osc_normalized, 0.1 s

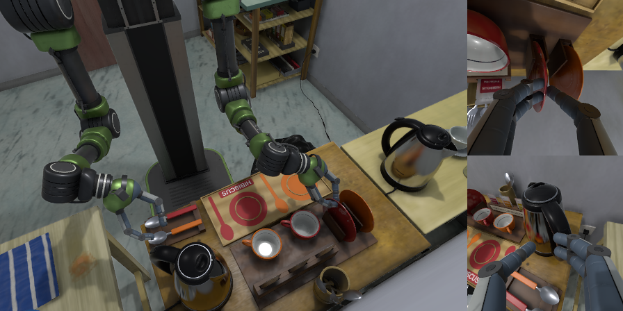R 542 -118 215, 69 44 -57, 53 -85 -1, 26, tips 0 -23 146, 12 21 146, -12 21 146. L 591 379 126, 62 41 -67, -35 91 23, 1, tips 0 10 146, 12 -8 147, -12 -8 147. Base. Camera 871 -9 865, -58 18 -80, 33 94 -3

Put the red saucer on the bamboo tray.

[-0.044, 0.097, -0.019, 0.024, -0.035, 0.079, 0.58, 0.000, 0.000, 0.000, 0.000, 0.000, 0.000, 0.000, 0.000, 0.000, 0.000, -0.001, 0.037, 0.000, 0.000, 0.000, 1.00, 0.000, -0.061, -0.045, 0.000, 0.049, -0.030, 0.000, 0.049, -0.030, 0.000, 0.000, 0.000]
